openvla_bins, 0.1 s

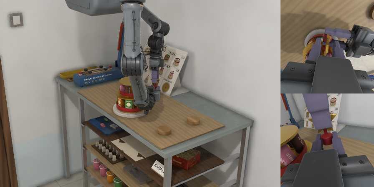R 81 -27 2104, 26 -36 90, 97 10 -24, 27. L 82 -77 2085, 0 92 38, -24 37 -90, 32. Base. Camera 935, 1 -92 -38

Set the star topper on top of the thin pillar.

128 128 128 128 128 128 0 128 129 128 128 128 128 76 128 128 128
